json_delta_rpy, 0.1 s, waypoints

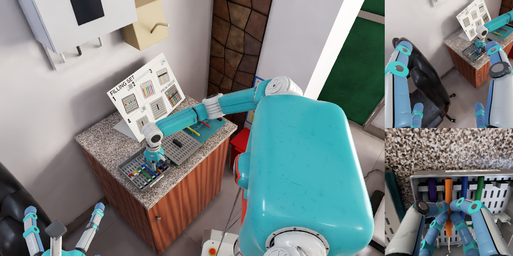R 502 -187 799, 3 7 -100, 97 22 5, 7, tips 0 -10 121, 11 0 122, 0 11 122, -11 0 122. L 442 329 1340, 47 -71 -52, -62 -69 38, 126, tips 0 73 123, 73 0 123, 0 -73 123, -73 0 123. Base. Camera 202 442 1792, 13 -66 -74, -98 -21 1

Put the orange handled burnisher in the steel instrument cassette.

{"right": {"position": {"x": 0.7, "y": 0.4, "z": -11.1}, "rotation": {"roll": 1.1, "pitch": -0.3, "yaw": 0.4}, "grip": 0.00, "thumb": {"thumb_x": 0.0, "thumb_y": 12.2, "thumb_z": -7.4}, "index": {"index_x": -20.3, "index_y": 0.0, "index_z": -13.5}, "middle": {"middle_x": 0.0, "middle_y": -21.3, "middle_z": -14.4}, "ring": {"ring_x": 21.1, "ring_y": 0.0, "ring_z": -14.2}}, "left": {"position": {"x": 0.0, "y": 0.1, "z": -0.1}, "rotation": {"roll": -0.1, "pitch": 0.1, "yaw": 0.0}}, "base": {"forward": -0.8, "left": 0.0, "turn_left": 0.0}}
